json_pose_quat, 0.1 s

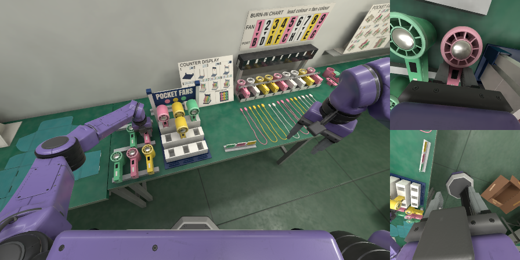R 358 -330 373, 0 0 -100, -71 -71 0, 64. L 608 280 39, 0 0 -100, 26 -97 0, 30. Base. Head 0 54. Camera 124 0 760, 58 0 -81, 0 -100 0
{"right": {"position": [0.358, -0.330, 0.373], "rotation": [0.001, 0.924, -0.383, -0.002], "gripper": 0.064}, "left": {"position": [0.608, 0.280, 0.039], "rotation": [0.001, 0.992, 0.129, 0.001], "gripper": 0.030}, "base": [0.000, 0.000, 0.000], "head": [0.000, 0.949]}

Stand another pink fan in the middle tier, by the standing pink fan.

{"left": {"position": [0.612, 0.281, 0.071], "rotation": [-0.009, 0.991, 0.134, 0.024], "gripper": 0.000}}
